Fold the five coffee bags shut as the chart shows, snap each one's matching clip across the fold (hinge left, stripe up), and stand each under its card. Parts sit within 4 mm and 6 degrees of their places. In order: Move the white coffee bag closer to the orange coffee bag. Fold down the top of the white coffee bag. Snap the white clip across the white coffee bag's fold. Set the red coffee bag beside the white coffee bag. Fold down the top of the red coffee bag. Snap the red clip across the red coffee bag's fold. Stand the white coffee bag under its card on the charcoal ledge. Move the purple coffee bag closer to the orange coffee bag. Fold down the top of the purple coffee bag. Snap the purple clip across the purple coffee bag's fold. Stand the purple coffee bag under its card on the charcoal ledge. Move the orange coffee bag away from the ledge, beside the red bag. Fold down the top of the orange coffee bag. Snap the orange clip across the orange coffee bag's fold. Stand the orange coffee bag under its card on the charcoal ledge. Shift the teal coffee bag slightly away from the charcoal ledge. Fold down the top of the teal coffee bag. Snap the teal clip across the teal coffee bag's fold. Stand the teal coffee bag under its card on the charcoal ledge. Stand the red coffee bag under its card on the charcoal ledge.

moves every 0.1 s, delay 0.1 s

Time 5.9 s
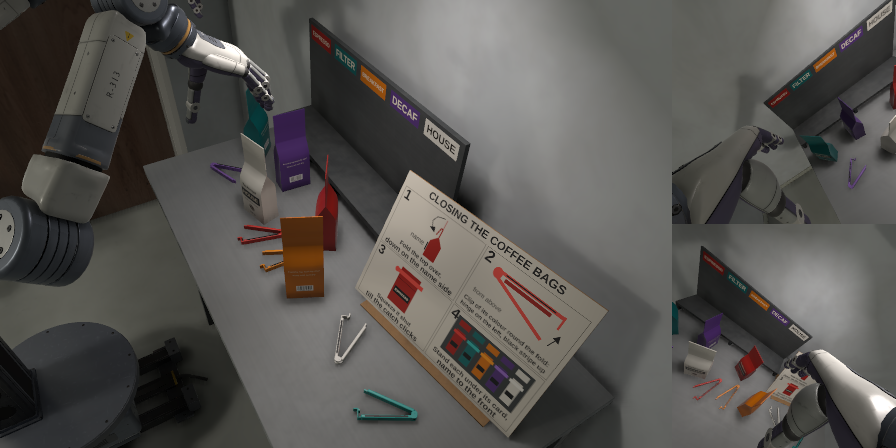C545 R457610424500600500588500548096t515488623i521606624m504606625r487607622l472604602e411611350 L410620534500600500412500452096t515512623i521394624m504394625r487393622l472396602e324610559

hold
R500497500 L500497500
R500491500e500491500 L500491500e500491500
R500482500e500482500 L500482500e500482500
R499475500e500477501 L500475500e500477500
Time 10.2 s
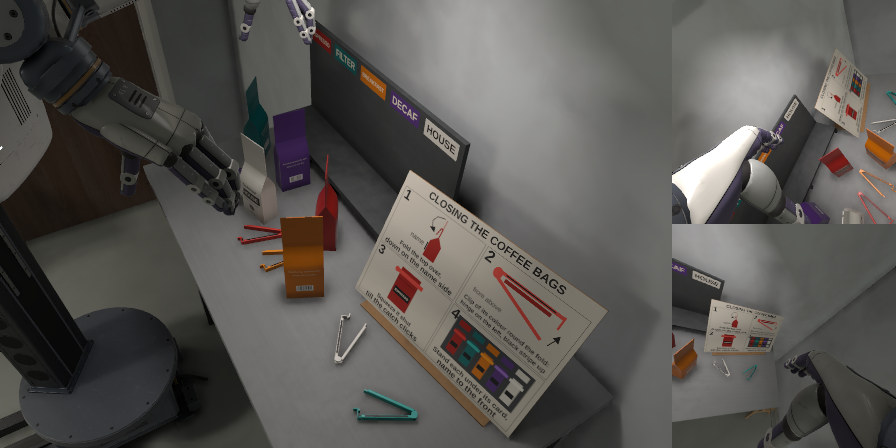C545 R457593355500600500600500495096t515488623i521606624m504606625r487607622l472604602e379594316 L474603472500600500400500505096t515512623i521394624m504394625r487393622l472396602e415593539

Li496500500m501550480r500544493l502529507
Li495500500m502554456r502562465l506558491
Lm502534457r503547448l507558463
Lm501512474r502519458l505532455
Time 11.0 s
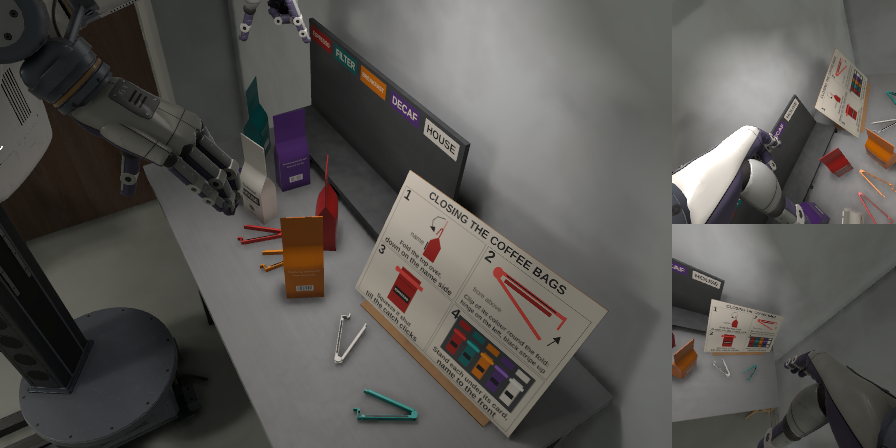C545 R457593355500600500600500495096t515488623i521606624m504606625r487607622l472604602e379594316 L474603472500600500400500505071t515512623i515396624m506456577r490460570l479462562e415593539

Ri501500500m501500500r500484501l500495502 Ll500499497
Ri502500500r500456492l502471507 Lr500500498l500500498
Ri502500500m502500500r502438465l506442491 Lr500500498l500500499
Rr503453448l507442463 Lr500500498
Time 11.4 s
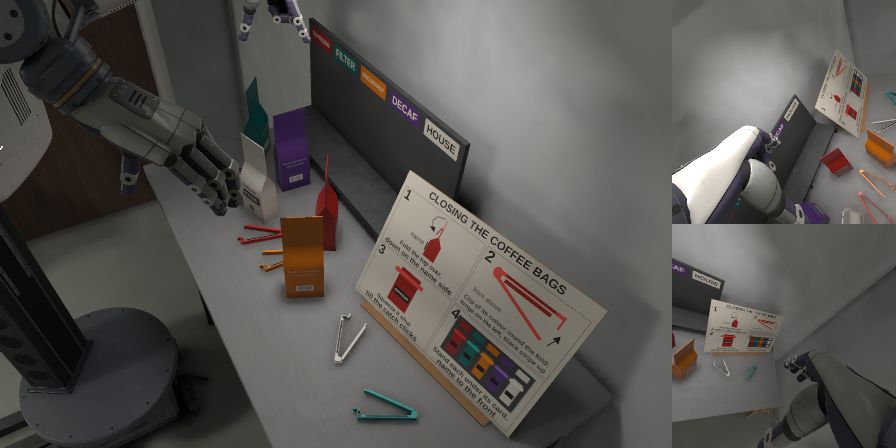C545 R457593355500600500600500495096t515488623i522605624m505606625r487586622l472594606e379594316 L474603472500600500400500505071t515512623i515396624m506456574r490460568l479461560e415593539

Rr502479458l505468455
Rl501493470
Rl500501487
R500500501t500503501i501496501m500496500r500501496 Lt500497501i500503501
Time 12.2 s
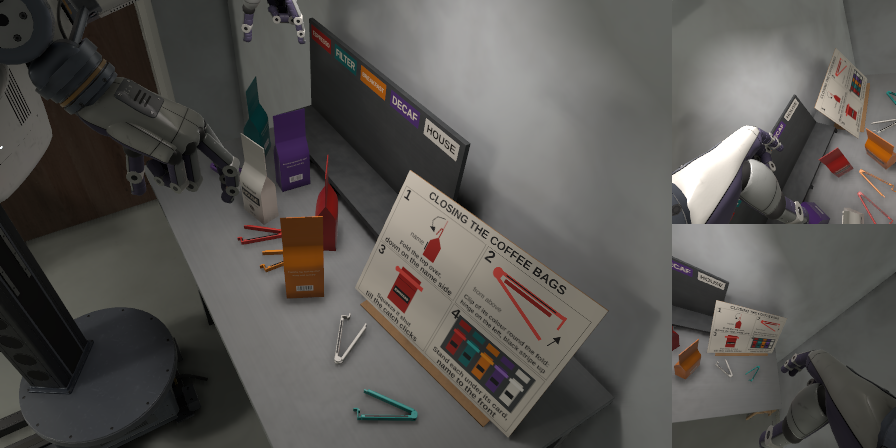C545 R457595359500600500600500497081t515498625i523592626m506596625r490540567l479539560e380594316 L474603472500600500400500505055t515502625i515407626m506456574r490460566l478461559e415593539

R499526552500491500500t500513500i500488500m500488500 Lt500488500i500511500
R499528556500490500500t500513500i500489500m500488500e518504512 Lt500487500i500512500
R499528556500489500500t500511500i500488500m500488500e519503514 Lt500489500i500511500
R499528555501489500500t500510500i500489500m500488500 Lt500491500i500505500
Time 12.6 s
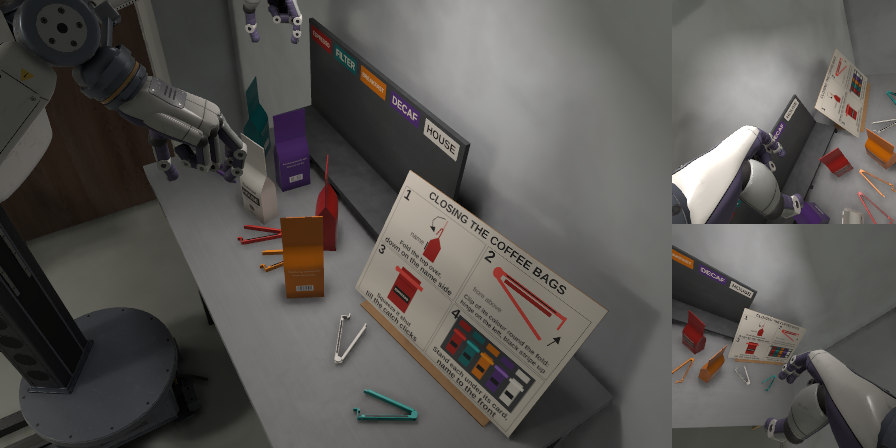C545 R456606380500600500599500511053t515512624i523579626m506582625r490540566l478539560e386597320 L474603472500600500400500505035t515488624i515421626m506456574r490460566l478461559e415593539

R499529556501490500500t500509500i500494500m500493500 Lt500501500i500502500
R499529556500490500500t500504500i500496500m500495500 Lt501492499i501511498m500500498r500500498l501499499
R499528555500490500500t500503500m500497500 Lt500501500i500501500m501500500r500500499l501500500
R499528556501489500500t500500499m500499500e525508527 Lt500491499i500508499m500500499r500500499l500500499
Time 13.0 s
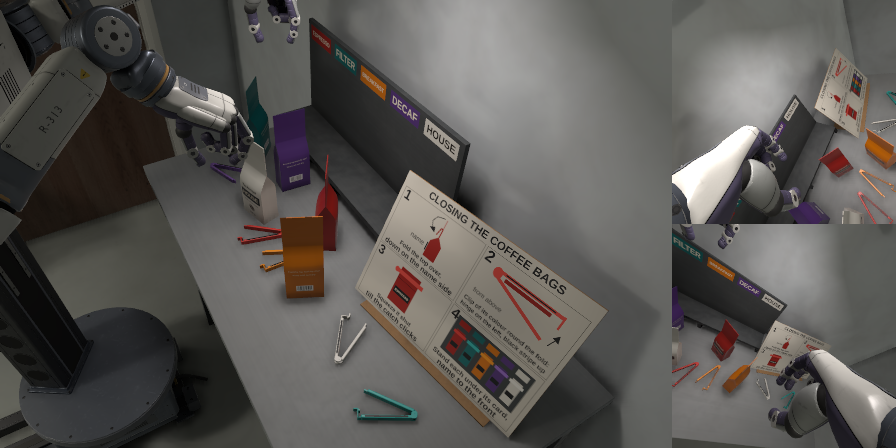C545 R456618403500600500597500526032t515523624i523569626m506570625r490540566l478539560e396600328 L474603472500600500400500505024t515482624i516428625m506456574r490460566l479461559e415593539

R498528555501490500500t500506499i500497499m500497499r500500499l501500499e524507529 Lt499500500i499496500m500500501r500500501l500500501
R498528555500490500500t500501500i500499500m500499500e524508532 Li499497500
R499529555500490500500t500505499i500498499m500497499r500500499e523512533
R499528556501489500500t500500501i500502500m500501500r500500501e522511537
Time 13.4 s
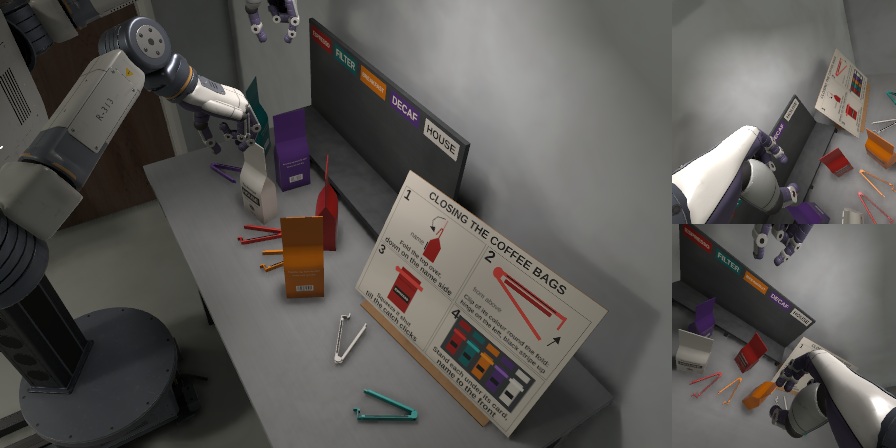C545 R455630426500600500592500540026t515526624i523566625m506567625r490540566l479539559e407603340 L474603472500600500400500505019t515478624i515429625m506457574r490460566l479461559e415593539

R499528556501490500500
R499528555500490499500
R498529555500490499500
R499528555501490500500
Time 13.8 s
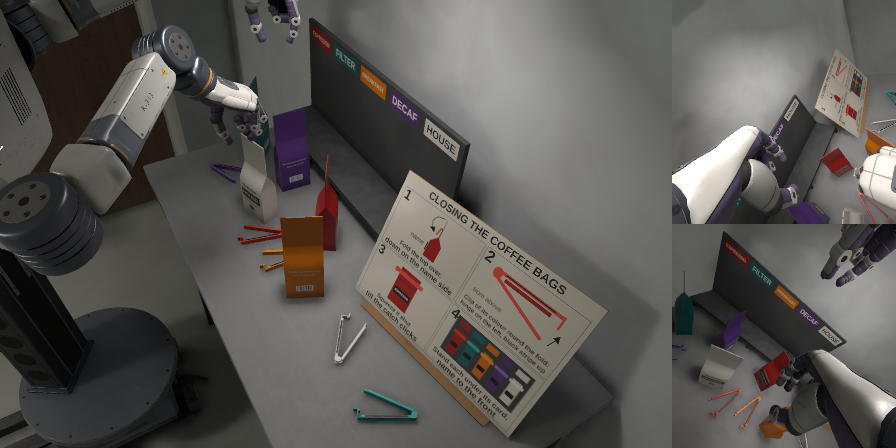C545 R455642450499600500585501553027t515526625i523568625m506568625r490540567l479539559e416608357 L474603472500600500400500505021t515478624i515428625m506457574r490460566l479461560e415593539

R499528554501490500500
R499526551500490499500e508510542
R499522543500492499500
R499516533501494499500
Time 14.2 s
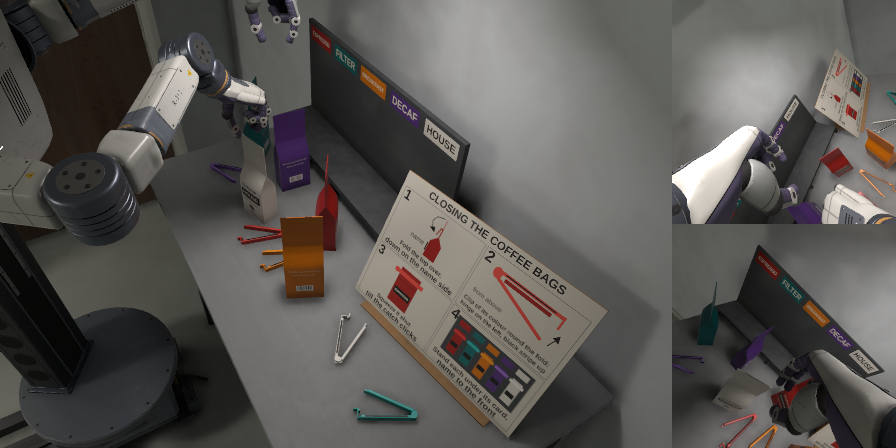C545 R455653472499600500576501565027t515526625i523568625m506568625r490540567l479539559e420614375 L474603472500600500400500505021t515478624i515428625m506457574r490460566l479461560e415593539

R500508519501497500500
R500504507
hold
hold
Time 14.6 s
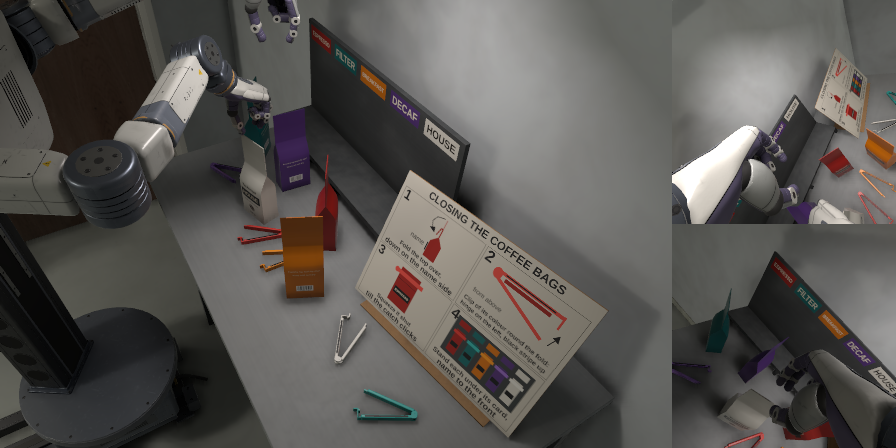C545 R454658482499600500572500569027t515526625i523568625m506568625r490540567l479539559e421616383 L474603472500600500400500505021t515478624i515428625m506457574r490460566l479461560e415593539

hold
hold
R500508500500499500500t500506499i500496500m500496500
R500517499
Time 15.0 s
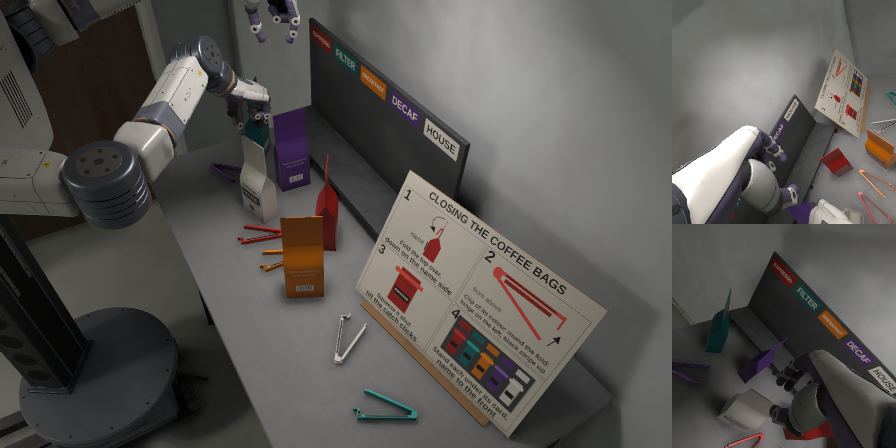C545 R455658482500600500572500569027t515526625i523568625m506568625r490540567l479539559e421617383 L474603472500600500400500505021t515478624i515428625m506457574r490460566l479461560e415593539

R500523499t500505500i500496500m500496500
R500523500t500503500i500496500m500496500
R500518500t500503500i500496500m500496500
R500512500t500504500i500496500m500496500
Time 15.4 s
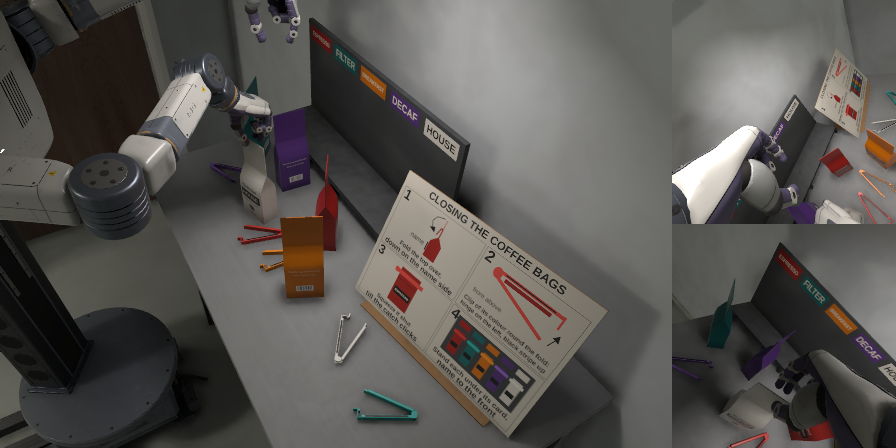C545 R455667481500600500572500570015t515532624i523562625m506563625r490540567l479539559e421621383 L474603472500600500400500505021t515478624i515428625m506457574r490460566l479461560e415593539

Ri500496500m500496500
Rt500504500i500496500m500496500
R500500500t500504500i500495500m500496500
Rt500504500i500495500m500496500
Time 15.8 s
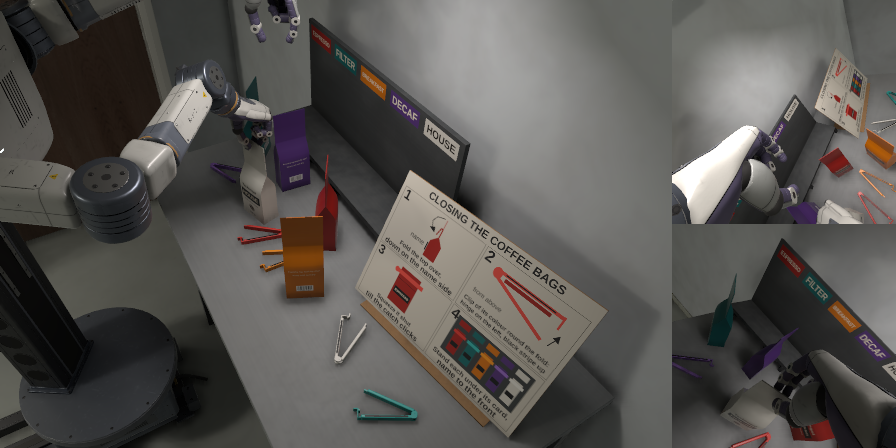C545 R455669481500600500572500570006t515537624i523557625m506558625r490540567l479539559e421623383 L474603472500600500400500505021t515478624i515428625m506457574r490460566l479461560e415593539

Rt500504500i500495500m500496500
Rt500504500i500495500m500496500
Rt500501500i500499500m501500500r500500499
R500500500499500500500t500508497i499496498m500498498r500500498
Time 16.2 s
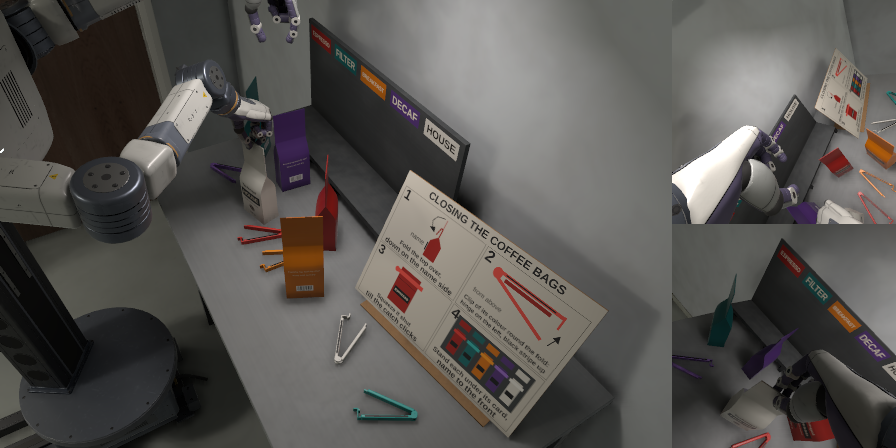C545 R455669481500600500572500570000t515539625i524553626m506554626r490540567l479539559e421623383 L474603472500600500400500505021t515478624i515428625m506457574r490460566l479461560e415593539

Rt501516493i498493496m500494496r500500497l500500498
R500499500t502519491i498490495m499492495r500500497
R500488499t502518492m499492496r500500497l501500497
R499478497500501500500r500500497
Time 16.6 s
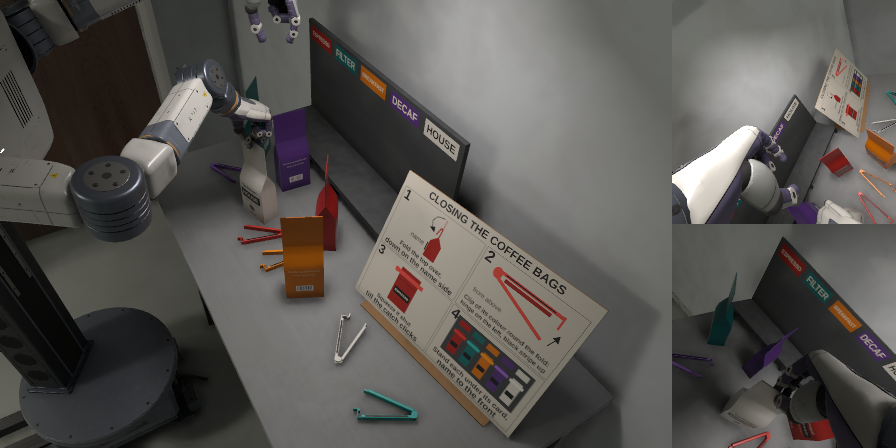C545 R455669481499600499572501570000t515541624i524553625m506554624r490540563l479539557e421623383 L474603472500600500400500505021t515478624i515428625m506457574r490460566l479461560e415593539

R497475486500507499500r500500497l501501497e500485487
R495480472501513500500i497491497r500500497e499486477
R493488455500520500500e497489467
R491495445500525500500m499491496r500501497l500500498e494494462
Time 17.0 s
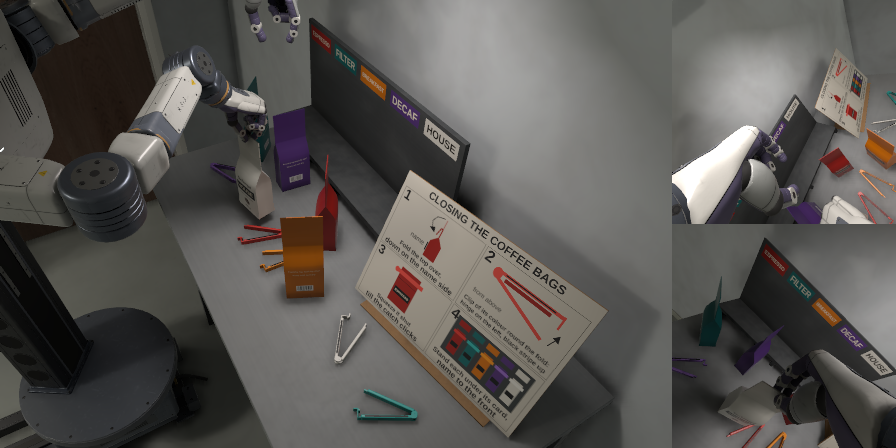C545 R453660473500600500580500560000t515542624i524553625m506554625r490540560l479540554e421618378 L474603473500600500400500505021t515478624i515428625m506457574r490460566l479461560e415593539

R491497443500526500500e492498463
R491498445500526501500e491496465
R490500448499525501500i497490496r500501498l500501499
R491499450499524500500
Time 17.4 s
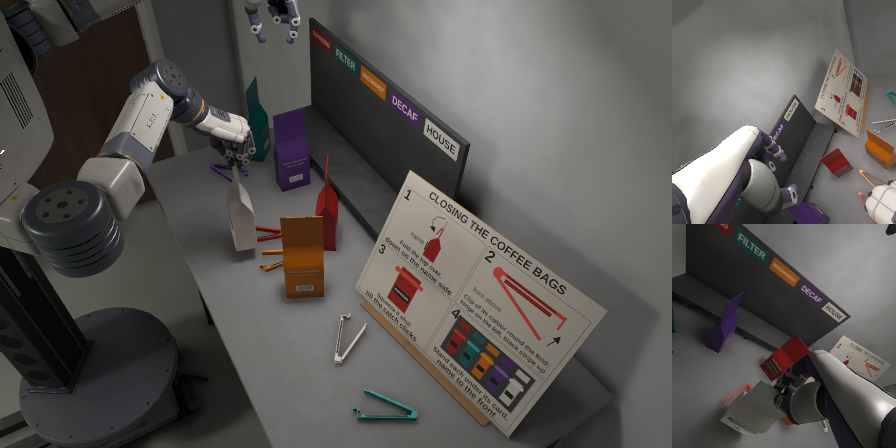C545 R449660450500600500596500526000t515541624i524553626m505553625r490541558l479540552e417616362 L474603472500600500400500505021t515478624i515428625m506457574r490460566l479461560e415594539

R492500453500522500500
R493505459500519501500t503518493m500492496r499501499l500501499
R496513474499512501500
R498518489
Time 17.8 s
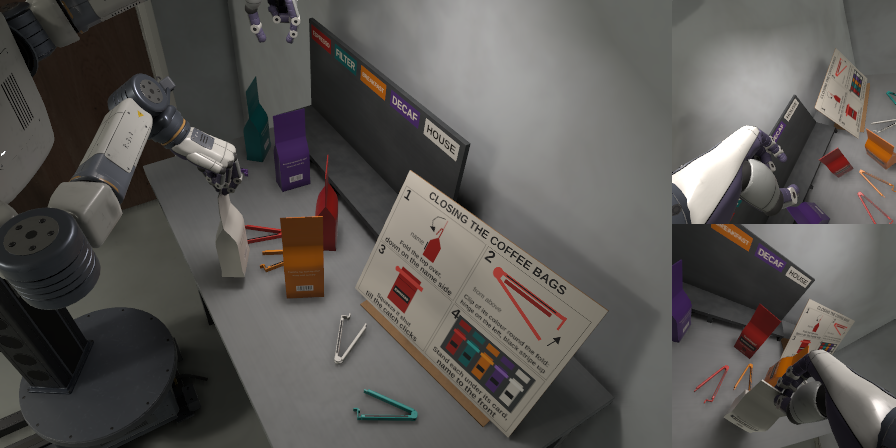C545 R446661432500600501600500497000t515541624i523553626m505553625r490542556l478541551e413617350 L474603472500600500400500505021t515478624i515428625m506457574r490460566l479461560e415594538

R500514498499501500500
R500505500
hold
hold
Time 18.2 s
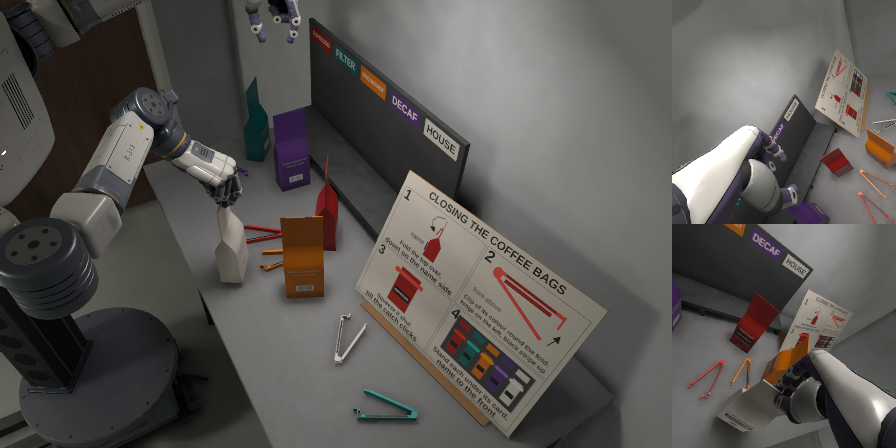C545 R446666431500600500600500495000t515541624i523553626m505553625r490542556l478542551e412620348 L474603473500600500400500505021t515478624i515428625m506457574r490460566l479461560e415594538

hold
hold
R501505499501500501500
R501510497
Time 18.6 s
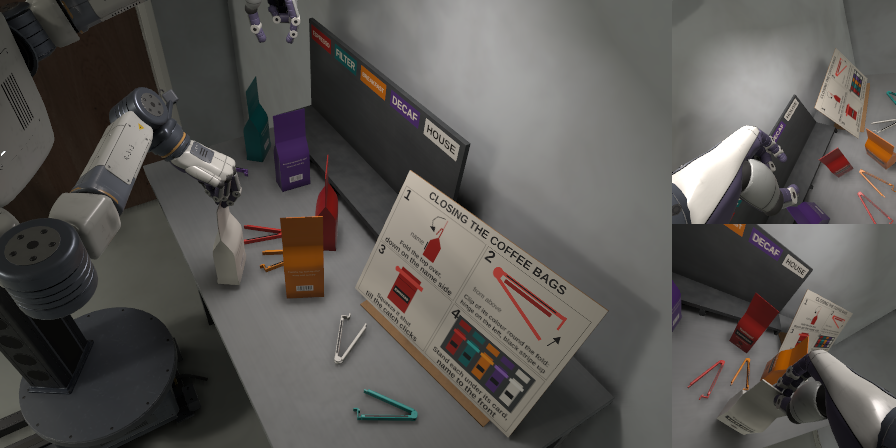C545 R446666430500600500600500495000t515541624i523553626m505553625r490542556l478542551e412620348 L474603472500600500400500505021t515478624i515428625m506457574r490460566l479461560e415594538

R500510496501499497500
R498506497501499491500
R494503499500500483500
R491502501499500477500
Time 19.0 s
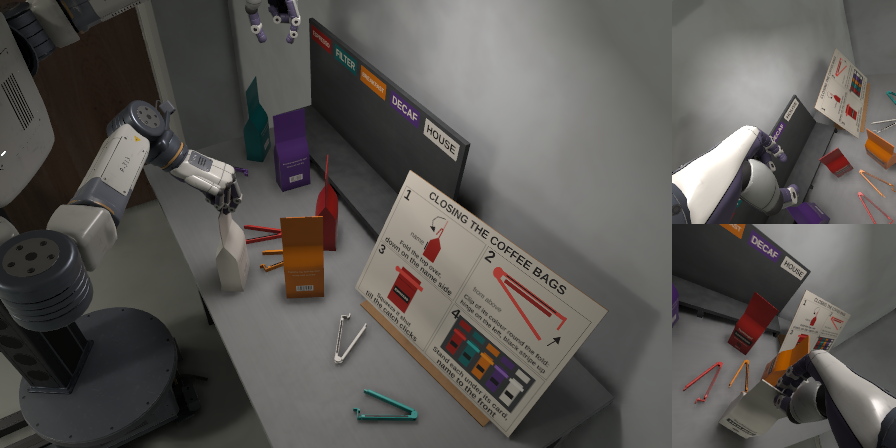C545 R446669429508600501600492496000t515541624i523553626m505553625r490542556l478542551e410623346 L474603472500600500400500505021t515478624i515428625m506457574r490460566l479461560e415594538

R490503502498500473500e502511505
R491504501498500472500e503512509
R491505501499500472500e504513512
R491506501499500473500e505514514
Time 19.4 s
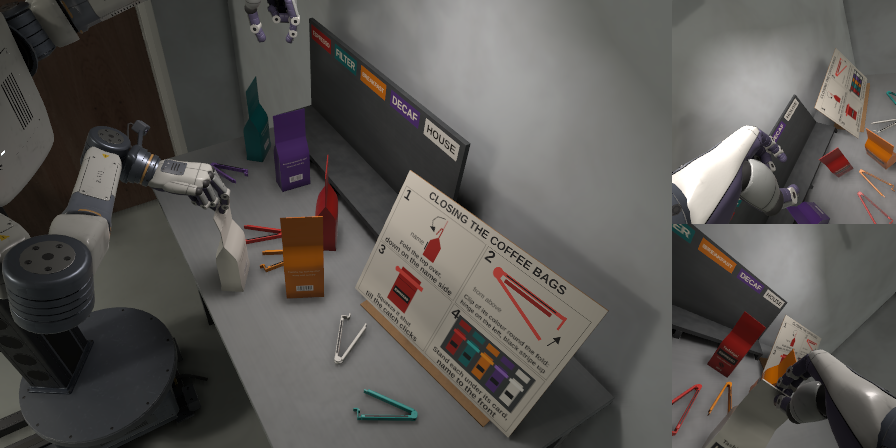C545 R444669429545589499589455496000t515542624i523553626m505553625r490542556l478542551e411627348 L474603472500600500400500505021t515478624i515428625m506457574r490460566l479461560e415594538

R492505501499500477500
R494504501499500481500
R497503501499500489500
hold
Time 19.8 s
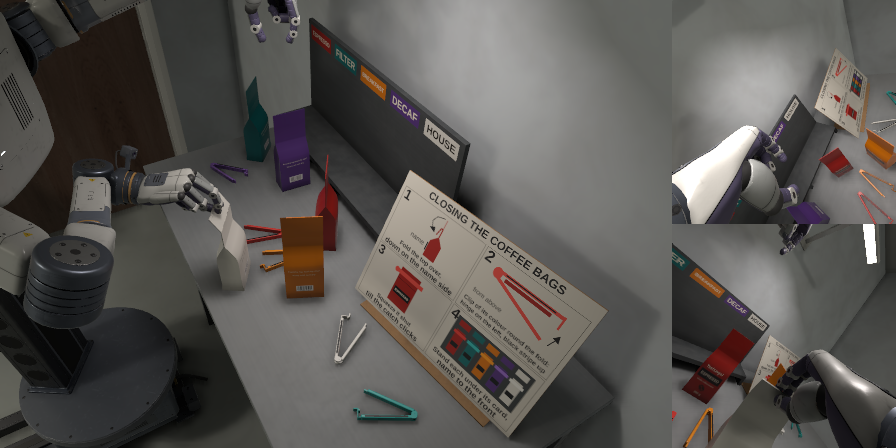C545 R442670429570571498571430497000t515542624i523553626m505553625r490542556l478542551e412633353 L474603472500600500400500505021t515478624i515428625m506457574r490460566l479461560e415594538

hold
R500500500500500500500
Rt501513495i499492496m500494497r500501500 L500502500499500500500
Rt500504499i500497499m500498499 L498509497493502502500
Rt500499500i500501500m500501500r500499500 L496517495486505504500
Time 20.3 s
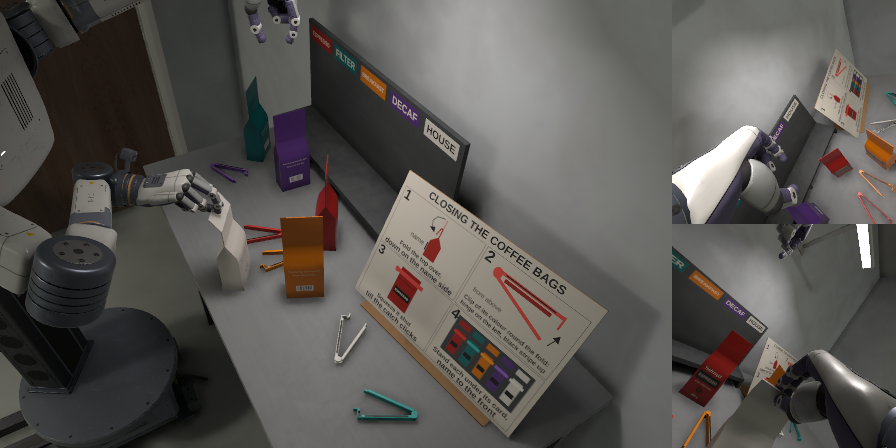C545 R442670429571570498570429497000t515541624i524553625m506553625r490542556l478542551e412633354 L474603472499600498400500505021t515478624i515428625m506457574r490460566l479461560e415594539

Rt500497500i499503500m500503500r500499500 L494527492478507506500
R499499500t500495500i499505500m500505500 L493536489472508507500
R492493499t500482500i501516500m500517500r500500503l500499504 L491541487468508507500
R488488495499499502500t500472500i500525500m500522500r500499504l500499503 L490542486467508507500
